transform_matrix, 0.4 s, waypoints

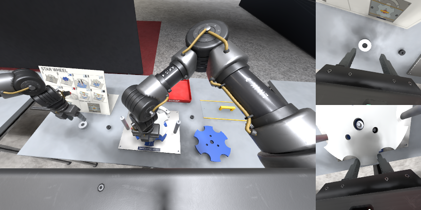R 296 50 120, 0 1 -100, -9 -100 -1, 51. L 420 475 88, 1 0 -100, -10 -100 0, 70. Base. Head 0 54. Camera 123 1 640, 58 0 -81, 0 -100 0
right matrix: 0.996 -0.088 -0.004 0.296 -0.087 -0.996 0.007 0.050 -0.004 -0.007 -1.000 0.120; gripper: 0.051
left matrix: 0.995 -0.100 0.010 0.420 -0.100 -0.995 0.000 0.475 0.010 -0.001 -1.000 0.088; gripper: 0.070
base: 0.000 0.000 0.000
head: -0.001 0.948

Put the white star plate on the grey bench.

right matrix: 0.994 -0.114 -0.002 0.312 -0.114 -0.994 -0.001 0.033 -0.002 0.001 -1.000 0.184; gripper: 0.041
left matrix: 0.975 -0.223 -0.002 0.418 -0.223 -0.975 -0.001 0.377 -0.002 0.001 -1.000 0.162
